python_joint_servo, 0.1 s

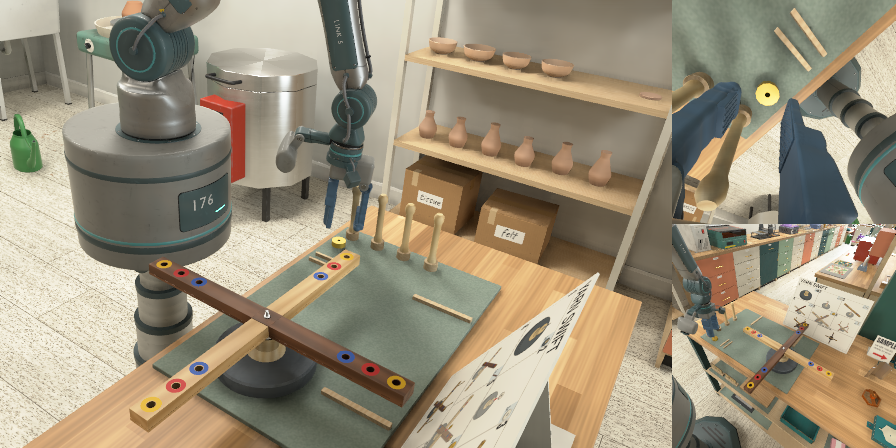R joints -16 38 127 -3 20 -100, 411 106 69, -8 -4 -100, -87 -49 10, 44. Torso joints 304. Base. Camera 964 -811 654, -45 75 -48, 84 54 8
arm.servo_j([-0.283, 0.655, 2.220, -0.056, 0.358, -1.750])
arm.gripper.move(0.044)
torso.move(0.304)
base.move(0.000, 0.000, 0.000)

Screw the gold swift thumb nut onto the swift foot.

arm.servo_j([-0.283, 0.661, 2.220, -0.058, 0.352, -1.749])
